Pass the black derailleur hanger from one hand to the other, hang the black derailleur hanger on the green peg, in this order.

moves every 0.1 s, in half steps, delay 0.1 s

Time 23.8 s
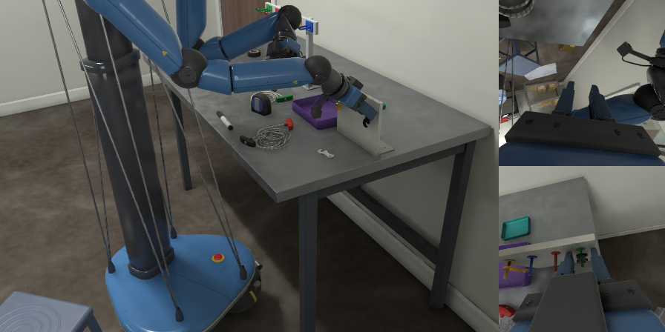C531 R575651561567568530542500409034e457603537 L512630567480559422565449444030e449620625

R473484488
R462474483
R447462476
R442450473
R451454478
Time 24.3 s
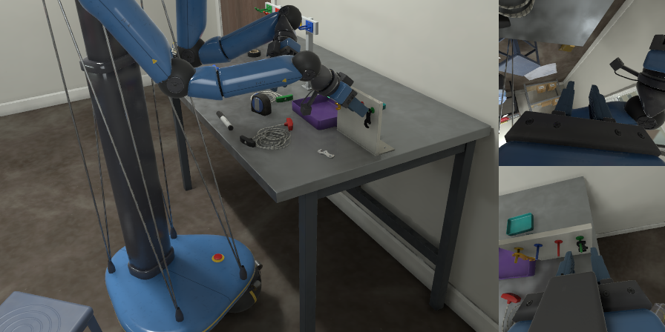C531 R566645557567568530542500409034e447609536 L512630567479559422565449444030e449620625

R465464484
R482480492
hold
hold
hold
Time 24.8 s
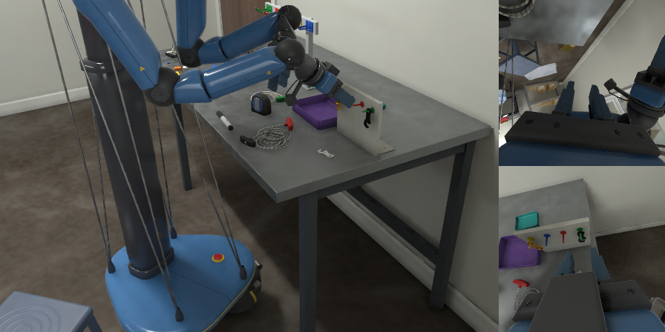C531 R558637554567568530541500409034e440612534 L512630567480559422565449444030e449620625

hold
hold
hold
hold
hold
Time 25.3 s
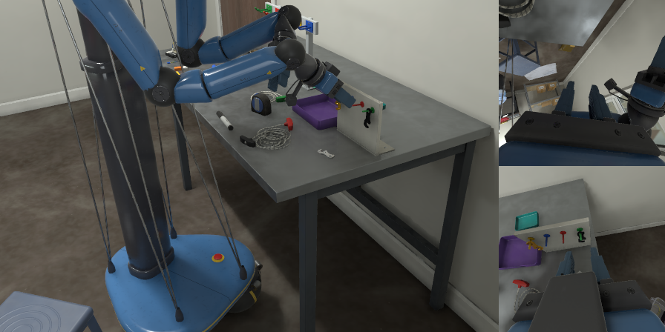C531 R558637554567568530542500409034e440612534 L512630567480559422565449444030e449620625

hold
hold
hold
hold
hold
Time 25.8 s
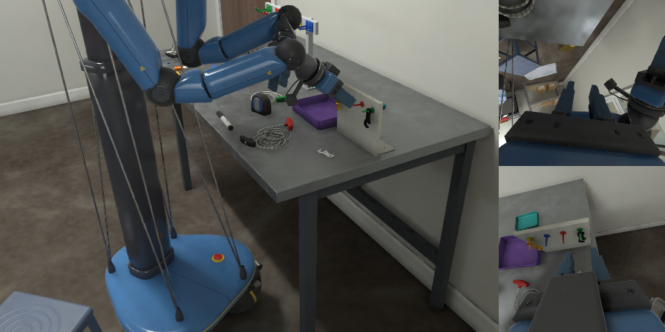C531 R558637554567568530542500409034e440612534 L512630567480559422565449444030e449620625

done
